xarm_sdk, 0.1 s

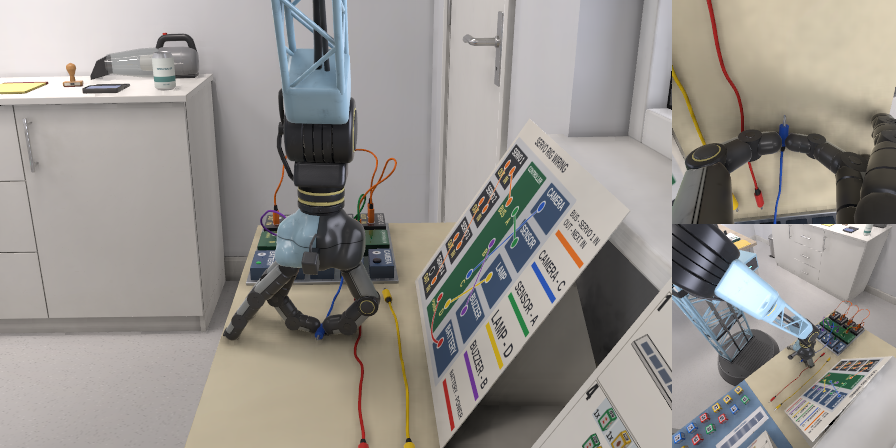R 595 -30 4, -2 1 -100, -88 48 3, 3, tips 0 -15 156, 30 115 165, 0 11 159, -30 115 165. Base. Camera 339 -862 463, 30 89 -33, 95 -33 -2
arm.set_servo_cartesian([595.2, -30.5, 4.3, 178.5, 0.0, -118.8])
arm.set_gripper_position(14)
arm.move_thumb(0.0, -14.6, 156.2)
arm.move_index(30.3, 114.9, 164.7)
arm.move_middle(0.0, 11.3, 158.7)
arm.move_ring(-30.3, 115.1, 164.7)
base.move(0.0, 0.0, 0.0)

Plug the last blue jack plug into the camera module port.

arm.set_servo_cartesian([590.9, -23.6, 27.9, 178.8, 1.5, -115.3])
arm.set_gripper_position(0)
arm.move_thumb(0.0, 2.1, 146.9)
arm.move_index(30.3, 106.3, 170.0)
arm.move_middle(0.0, -15.7, 139.6)
arm.move_ring(-30.3, 106.6, 170.0)
base.move(0.1, 0.0, 0.0)
